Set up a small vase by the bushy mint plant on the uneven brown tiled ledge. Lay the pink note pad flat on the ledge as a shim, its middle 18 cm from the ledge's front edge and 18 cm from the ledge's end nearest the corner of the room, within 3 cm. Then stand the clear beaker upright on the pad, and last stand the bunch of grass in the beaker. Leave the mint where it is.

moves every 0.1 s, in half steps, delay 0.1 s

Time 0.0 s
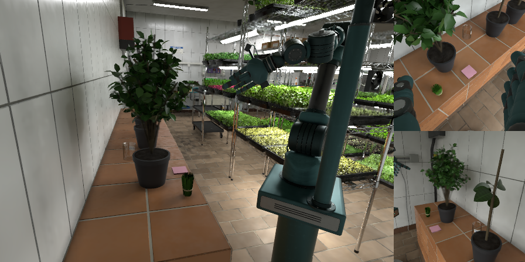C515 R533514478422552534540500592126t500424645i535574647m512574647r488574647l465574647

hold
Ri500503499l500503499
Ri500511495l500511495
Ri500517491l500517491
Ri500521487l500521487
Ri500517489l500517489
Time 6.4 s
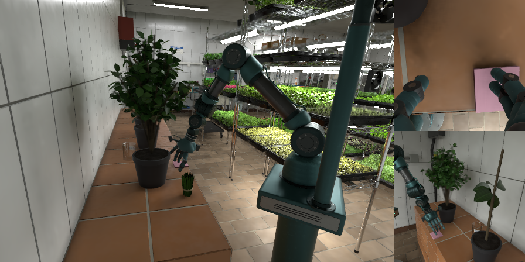C515 R478620521463593494474496596086t500447644i535603629m512551647r488551647l465603629

R499528515500498500500
R500526506
R500522500
R501520498
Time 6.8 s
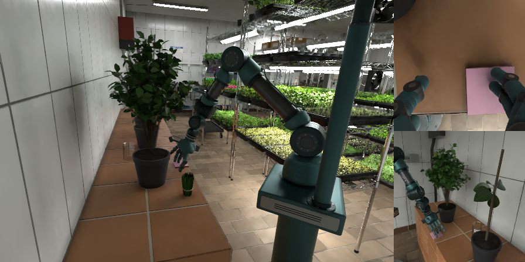C515 R478624524463593494473495596086t500447644i535603629m512551647r488551646l465603629

Rr500500501
R501518498r500500502
Rr500500503
hold
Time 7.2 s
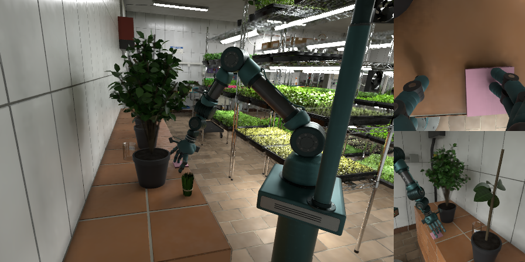C515 R477625523463593497473493596086t500447644i535603629m512551647r488551645l465603629

hold
R500498504r500501503
R501482513
R499472536r500501502
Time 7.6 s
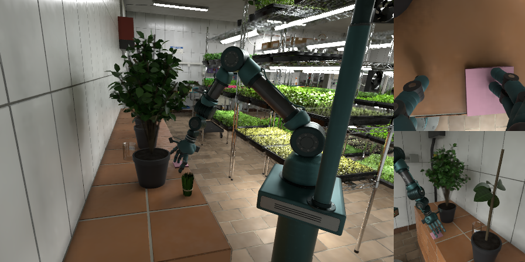C515 R478624524463593496473493596086t500447644i535603629m512551647r488551647l465603629

R498472555496498500500r500499500
R498490561r500499499
R498510555
R497524535500498500500r500500499
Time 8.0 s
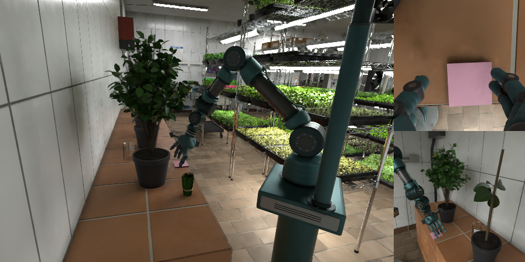C515 R477621534463593494472496596086t500447644i535603629m512551647r488551648l465603629

R500530517
R499528502
R500520500
R500512500
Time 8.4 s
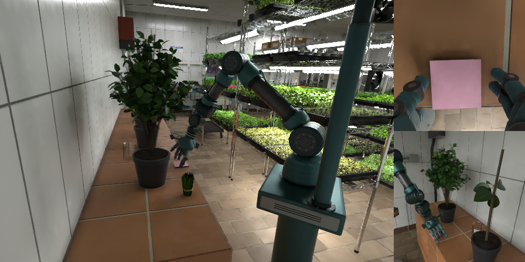C515 R477626537463593493472496596086t500447644i535603629m512551647r488551647l465603629

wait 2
R500506500
Rt500502500m500498500r500499500
Rt500505500m500495500r500495500
R501508498t500509500m500492500r500492500
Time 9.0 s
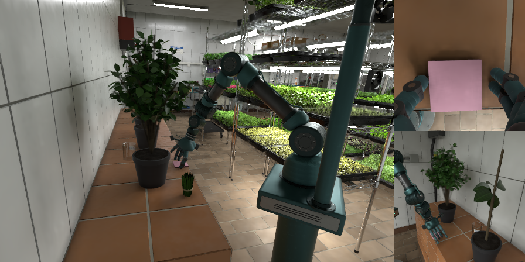C515 R477626537463593493472496596085t500447644i535603629m512549647r488551647l465603629

Rt500512500m500489500r500488500
Rt500512500m500489500r500488500
Rm500495500r500488500
Rt500509500m500495500r500495500
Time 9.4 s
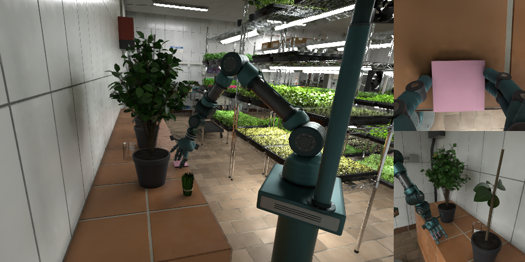C515 R477626537463593493472496596070t500453644i535603629m512538647r488544646l465603629

Rt500498500m500499500r500498500
Rt500501500i500496503m500497499r500495500l500496503
Ri500494505l500494505
Rt500504500i500494505m500495499r500493500l500494505
Ri500494505m500495500l500494505
Ri500494505l500494505
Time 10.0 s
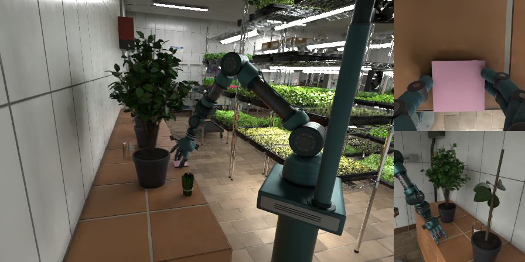C515 R477626538463593494472495596069t500453644i535596634m512537646r488544646l465596634

Ri500493505l500493505
hold
Rt500505500i500498501l500498501
R501502496i500498501l500498501
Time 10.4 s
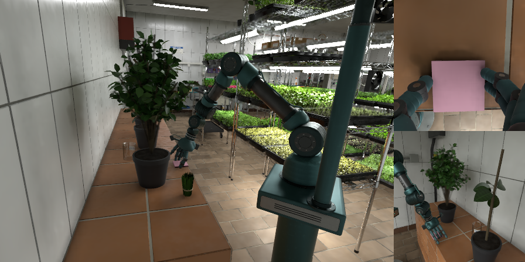C515 R477626538463593494472495596069t500453644i535590639m512537647r488544646l465590639

R502492494i500497501l500497501
R505478487
R509464476i500496502l500496502
R516452457
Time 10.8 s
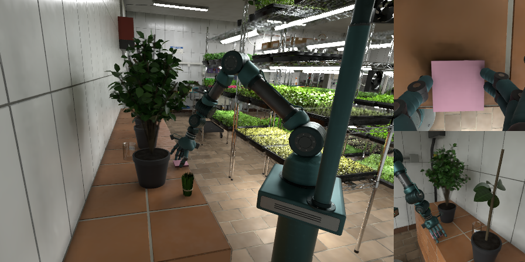C515 R478623535463593494472495596068t500453644i535586641m512536647r488543646l465586641

R524442436
R530436417
R532438405
R532442401500502500500
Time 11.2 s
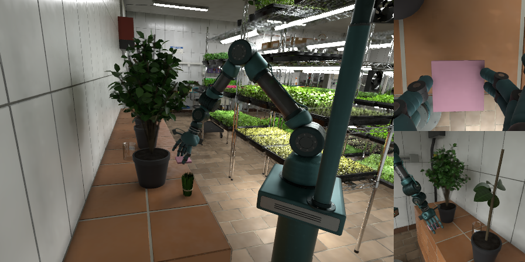C515 R483611520463593494472495596068t500453644i535585642m512536647r488543646l465585642

R530446398
R529448391
R526452394
R519454389
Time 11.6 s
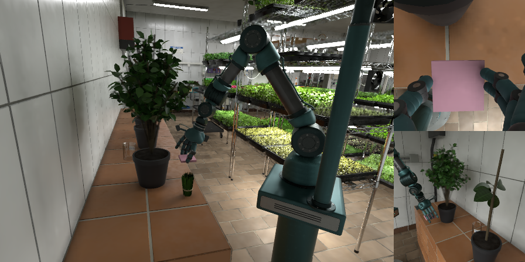C515 R490600497463593494473495596068t500453644i535584642m512536647r488543646l465584642

R514456390
R508458385
R501462387
R491468383
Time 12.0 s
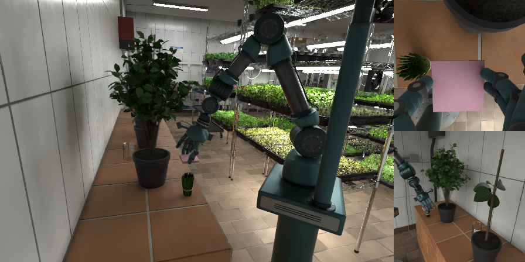C515 R491592474463593494473495596068t500453644i535584642m512536647r488543646l465584642

R482474384
R474484383
R470496383500498500500
R464512386
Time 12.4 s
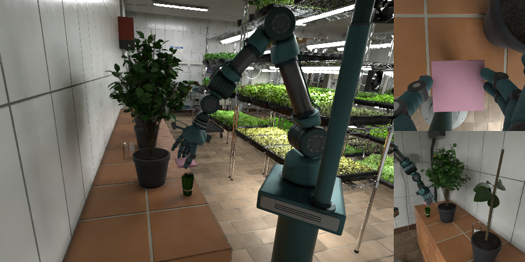C515 R486589454463593494472495596068t500453644i535584642m512536647r488543646l465584642

R462528393
R463548396
R466562404
R472578416
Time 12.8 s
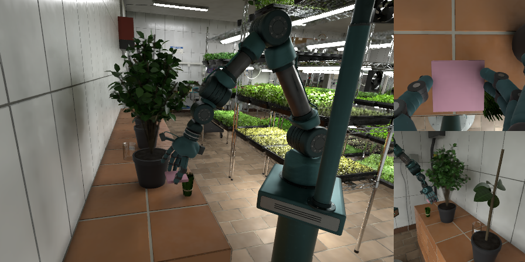C515 R479597434463593494472495596068t500453644i535584642m512536647r488543646l465584642

R475588426497502501500
R481596439
R486596454
R492582471
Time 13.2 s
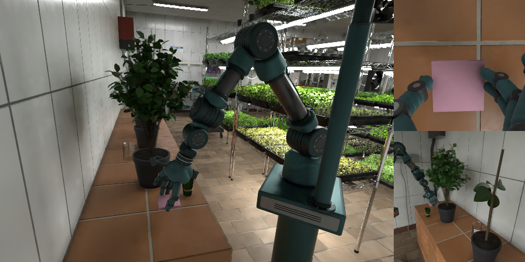C515 R475618420463593494473495596068t500453644i535584642m512536647r488543646l465584642

R496564481
R499544491
R499530497
R500518500
